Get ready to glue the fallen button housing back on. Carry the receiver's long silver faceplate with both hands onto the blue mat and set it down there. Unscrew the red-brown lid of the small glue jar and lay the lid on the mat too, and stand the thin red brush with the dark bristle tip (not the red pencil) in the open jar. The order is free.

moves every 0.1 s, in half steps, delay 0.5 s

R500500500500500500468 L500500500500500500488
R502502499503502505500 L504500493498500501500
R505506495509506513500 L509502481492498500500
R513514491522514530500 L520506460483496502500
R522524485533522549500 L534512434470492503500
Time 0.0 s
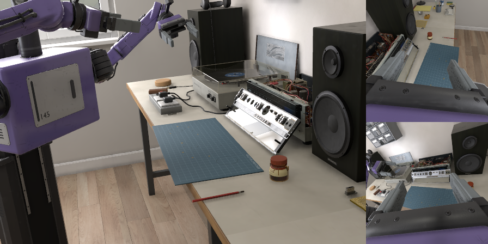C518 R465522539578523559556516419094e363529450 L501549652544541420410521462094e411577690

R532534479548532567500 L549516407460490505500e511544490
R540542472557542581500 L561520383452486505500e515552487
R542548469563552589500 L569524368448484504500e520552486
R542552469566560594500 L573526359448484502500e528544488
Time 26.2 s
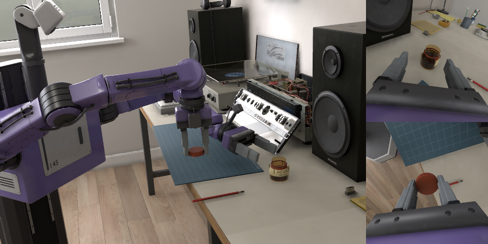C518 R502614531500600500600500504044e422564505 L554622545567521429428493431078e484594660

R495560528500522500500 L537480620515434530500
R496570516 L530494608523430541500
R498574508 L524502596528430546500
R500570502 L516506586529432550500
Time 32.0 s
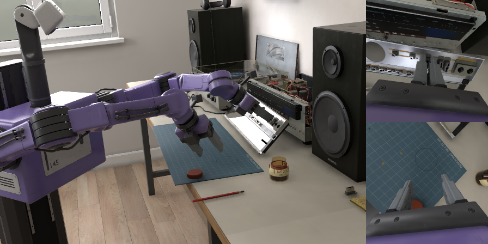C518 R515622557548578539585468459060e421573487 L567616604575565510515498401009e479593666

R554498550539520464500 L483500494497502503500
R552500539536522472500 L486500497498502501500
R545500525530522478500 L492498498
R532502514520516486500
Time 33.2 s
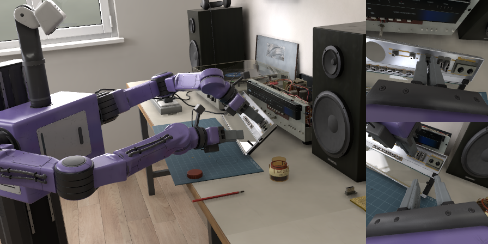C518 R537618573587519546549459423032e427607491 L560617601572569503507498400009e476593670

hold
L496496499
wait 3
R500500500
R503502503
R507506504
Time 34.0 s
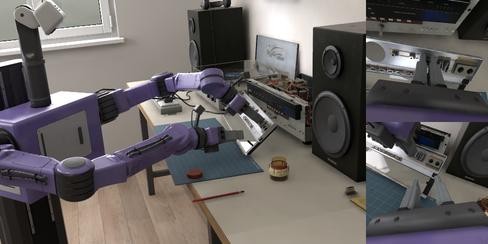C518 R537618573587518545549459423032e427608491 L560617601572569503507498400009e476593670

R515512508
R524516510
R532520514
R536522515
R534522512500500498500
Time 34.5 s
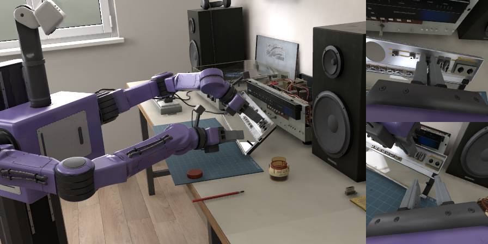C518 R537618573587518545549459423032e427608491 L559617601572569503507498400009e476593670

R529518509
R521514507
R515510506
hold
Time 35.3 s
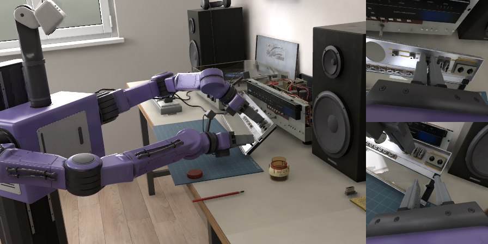C518 R546624576587518545548459423032e430610501 L559617601572569503507498400009e476593670

hold
hold
hold
hold
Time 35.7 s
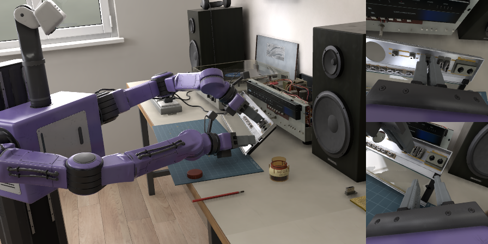C518 R547624577587518545548459423032e430610503 L559617601572569503507498400009e476593670

L500498500500500500511
hold
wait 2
L496498499
L492492498
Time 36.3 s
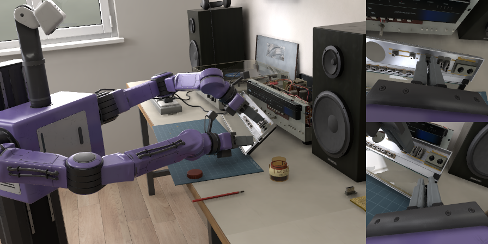C518 R547624577587518545549459423010e430610503 L559617601572569503507498400009e476593670

L488480499
L482464500
L477450509498504500512
L476442523496510499500
L473448551494518499500
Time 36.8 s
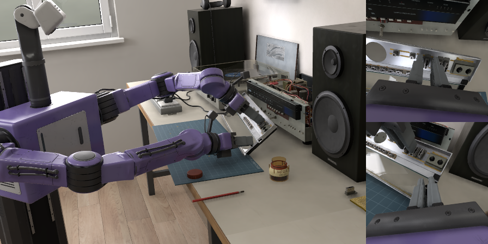C518 R546624577587519546549459423009e430609503 L559616601572570503507498400020e476593670

L474462582493526496500
L471478610491530496500
L469494630490530498500
L466506644492524498500e374560571
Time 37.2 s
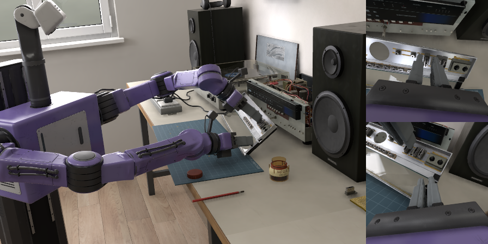C518 R546624577587519546549459423009e430609503 L557612601572569503506497400025e476593670

L463514654494518501500e375558557
L460522659e379554543
L457526662498504501500e383548532
L455530664501496504500
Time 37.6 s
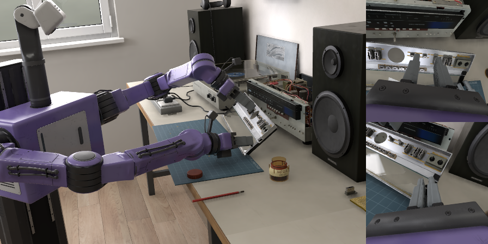C518 R546624577587519546549459423010e430609503 L554606611573568492495494400032e466596679

L453534663503490505500
L452536665506484508500
L450538665508478508500
L449538661510474509500
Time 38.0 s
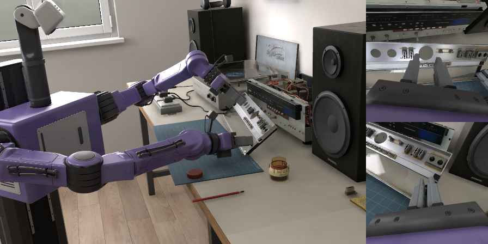C518 R546624577587519546549459423010e430609503 L549607634571568482484490402032e448605689

L452538651510474509500
L457534628510476509500
L467526597509480506500
L478516565
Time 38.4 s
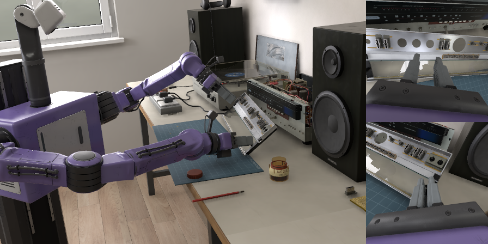C518 R546624577587519546549459423010e430609503 L542612658570569484487491401032e432612692

L487508536503492503500
hold
hold
hold
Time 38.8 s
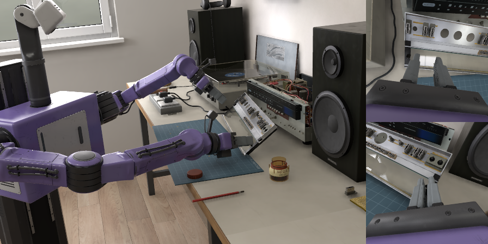C518 R546624577587519546549459423010e430609503 L536617679569572495498495400032e422614692

hold
hold
L504504499500500502500
L508508500499500504500
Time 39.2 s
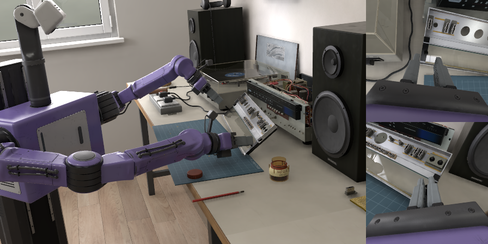C518 R546624577587519546549459423010e430609503 L532620690567574502506498400032e419614692

L518518500499500506500
L524524502500502510500
L531530501500502510500
L532534504500502510500
L531534501
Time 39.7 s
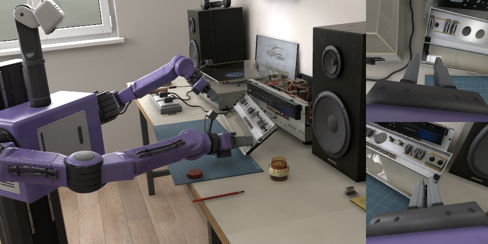C518 R546624577587519546549459423010e430609503 L532620690567574503506498400032e419614692

L526530502
L518524500
L512516501
hold
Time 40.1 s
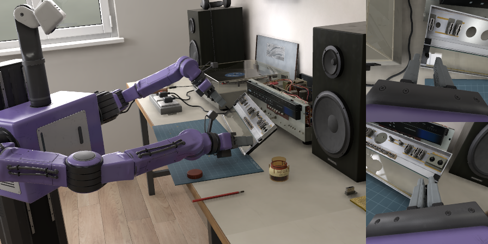C518 R546624577587519546549459423010e430609503 L536624690563577502506498400032e422612692

hold
hold
L500498500500500500468
hold
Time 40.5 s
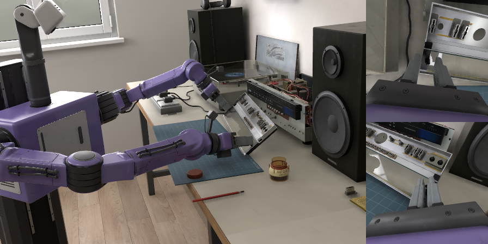C518 R546624577587519546550459423010e430609503 L540629691561579501505498400032e426612692

hold
hold
hold
hold
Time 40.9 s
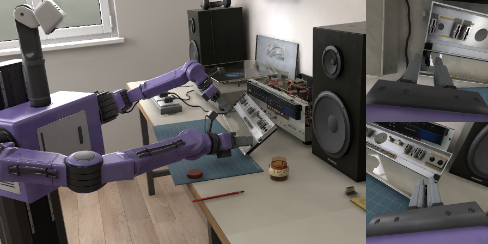C518 R546624577587519546549459423010e430609503 L541630691561579501505498400032e427612692

R499492498 L496494499
R495486497 L494486499
R489472493 L487474495
R481460491 L479460493
R472452487501502502500 L468454488500498502500
R465450483501500506500 L456452485500498508500
R456458479501498515500 L439460479498496516500
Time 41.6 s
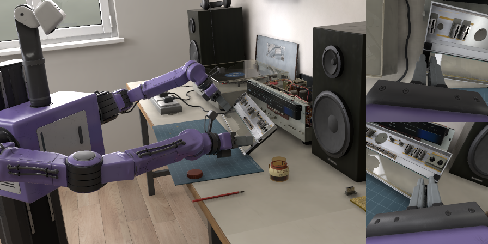C518 R546624577587519546550459423010e430609503 L541630690561579501505498400010e427612692

R448468475499496522500 L424470476498496524500
R441480471496496532500 L408482472498494533500e470458505
R436490468497496538500 L397488467497494540500
R432498467496496542500 L391494466498492545500
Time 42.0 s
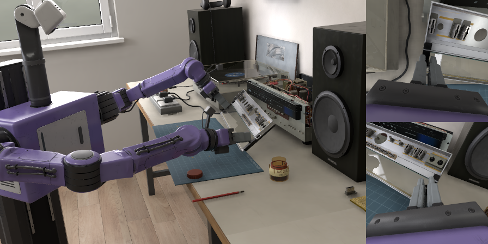C518 R544620576587519546549459423010e430606500 L539626690561579501505498400010e426611692

R432502465496496544500 L390494463497492547500
R432504465496494544500 L390496463497492547500
R434504466496494544500 L391496464497492547500
R434506468496494542500 L393496464496494544500
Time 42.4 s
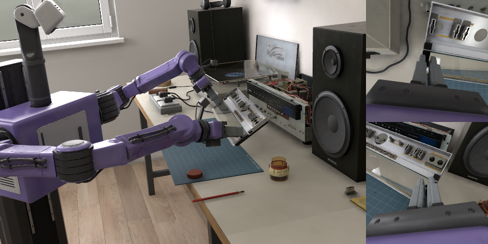C518 R537615573583528548555464425010e428595492 L529621687553585502508497400010e423608693

R438510469495494540500 L399498466496494542500
R445518472496494536500 L410508470497494538500
R454532479497496530500 L428520475496496532500
R469546484497498520500 L449538482498496524500
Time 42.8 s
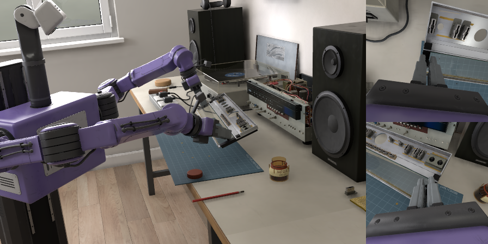C518 R527615569573547550564477427010e424582486 L513620681532595502512498401010e418600693

R480556489499500512500 L467550490
R491556494 L483554494
R497550497 L490550498
R499540498 L496540499
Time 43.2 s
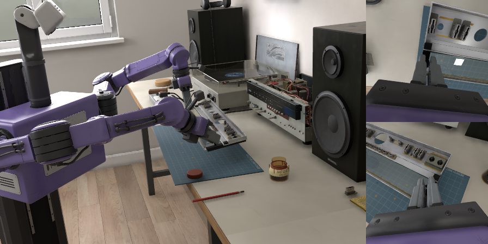C518 R518617565561561551570489430010e421580482 L499620677513599501516499401010e414593693

R499528498 L496530499
R499518498 L498518500
R500510498 L498510500
hold
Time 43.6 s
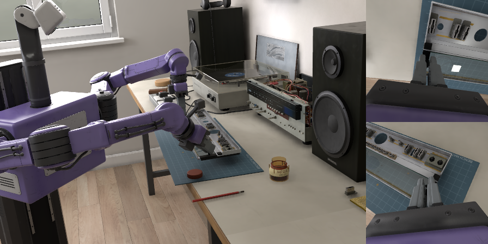C518 R513625562551569552573497432010e421582480 L492627674501600500518500402010e412593692

hold
hold
L500498500
R500502498499502498500
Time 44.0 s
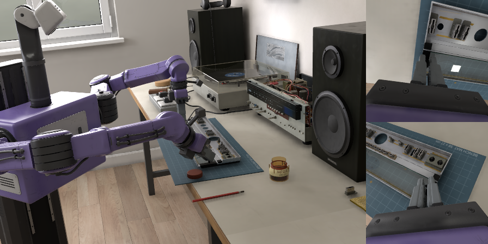C518 R513630562551569552573497432010e421585480 L491633674500600500518500402010e411596692

hold
hold
hold
hold
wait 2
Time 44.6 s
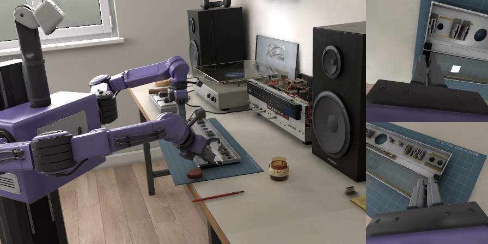C518 R513631562551568552573497432010e421585480 L491633674500600500518500402010e411596692

R500502498498502500522 L500498500500500500522
L500500500
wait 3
R500496500 L500496500
R500488500 L498490500
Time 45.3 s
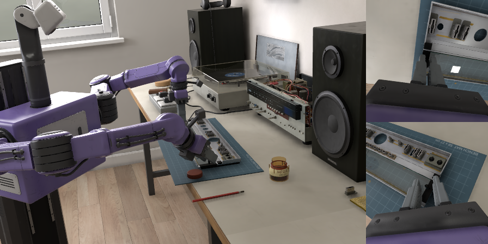C518 R513631562552569551573497431032e421585479 L491633674500600500518500402025e411596692

R498474500 L499476496
R495458495 L500458490
R485446484496502499500 L503448472
R473440467494504501500 L506442448500500498500
R455442448488508499500 L512450416503498497500
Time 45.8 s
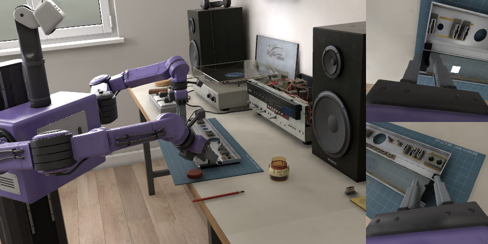C518 R513631562552569551572496431032e421585480 L491633674500600500518500402032e411596692

R438452425484512500500 L515462386503498495500
R423462410479514501500 L518472364504496493500
R415468399477516501500 L519480350504496493500
R410472394477518503500 L521484343504496493500
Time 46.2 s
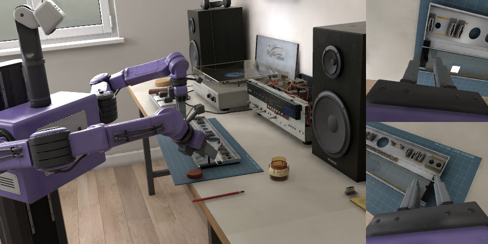C518 R513627562552569551572496431032e420582479 L491629673500600500518500402032e412594692

R408472394477518501500 L520488338502498492500
R407472391477518503500 L521490336502498490500
R407472391475518502500 L521492334503498488500
R405472391475518502500 L521494334503496488500
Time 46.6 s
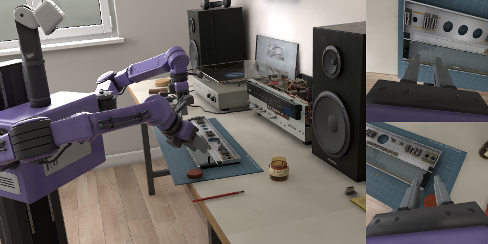C518 R505618552555572543568491428032e412574472 L493622658502600502519501402032e421594693

R405474391475518502500 L521496334503498488500
R405472391477518503500 L521498334501498488500
R407472391475518502500 L519500336501498488500
R407470391475518502500 L519502336501498486500
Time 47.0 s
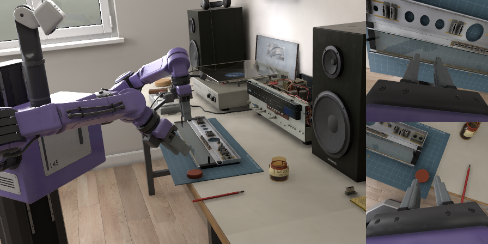C518 R493614538558576531562483424032e398565464 L496620638506600504521503402032e441595691

R405472391475518502500 L518502338501498486500e610486368
R405470391475518502500 L520506340501498486500e595484362
R405472391477518503500 L519506342501500486500e579482360
R410472396477518503500 L519508342502500484500e565478359
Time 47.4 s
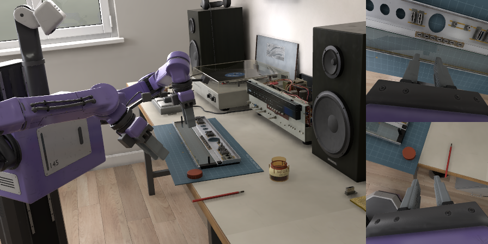C518 R477609520560579514554472421032e381560458 L500619610512599506523503403032e466596679

R418474406479516501500 L519512344502500484500e551480354
R432480422483514502500 L519514344502500482500e538480349
R448484442487510503500 L519516344502500482500
R468490463491506502500 L519518344502500482500
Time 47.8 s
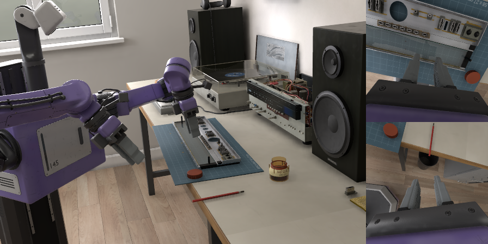C518 R463605504560580498547462420032e363561454 L503619585518598507524503403032e484595659

R482494479 L521520345502502482500
L521522345502502482500
L521522345500502482500
L519522350500502482500
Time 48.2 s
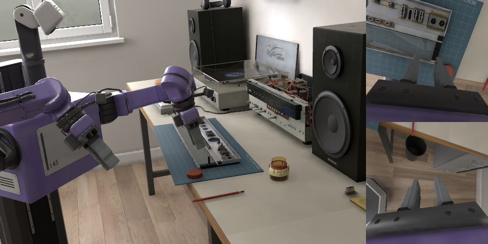C518 R450601489559579484541454421032e348565452 L505621562526596509525502403032e493591637

L517522362500502482500
L515520386502502484500
L512516416501502488500
L511510447
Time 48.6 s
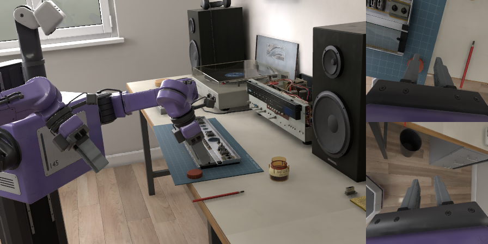C518 R446599484558579480539451422032e343568451 L508623538534593511525502403032e495589614

R500500502
hold
L503500497
hold
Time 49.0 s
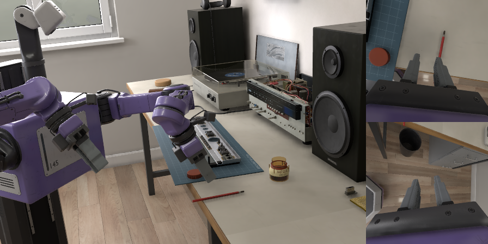C518 R446599484558579480539451422032e343568452 L510626519541590511525501403032e490590593

R500500500
hold
hold
hold
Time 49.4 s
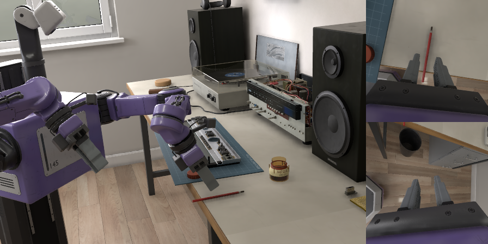C518 R446599484558579480539451422032e343568451 L511628510545589512524500403032e487590587

L502502500
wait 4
L500504502
L500508502
L501516502
L502524500
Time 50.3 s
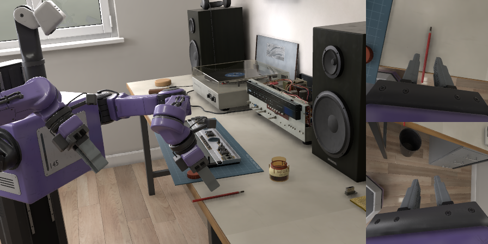C518 R446599484558579480539451422032e343568451 L511628510545588511524500403032e487591587

L502532500
L502534500
L500532502
L500526502
L500520502
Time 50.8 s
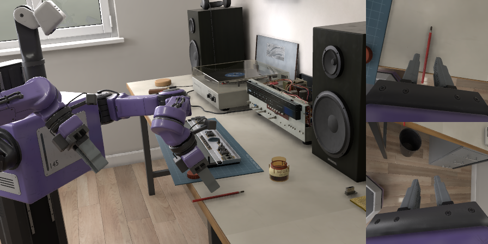C518 R446599484558579480539451422032e343568451 L511629510545588511524500403032e487591587

L500512500
hold
L500504500
hold
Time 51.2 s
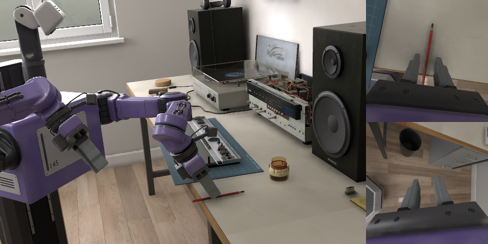C518 R446599484558579480539451422032e343568451 L511634510545588511524500403032e487594587

L500500500500500500468
hold
hold
hold
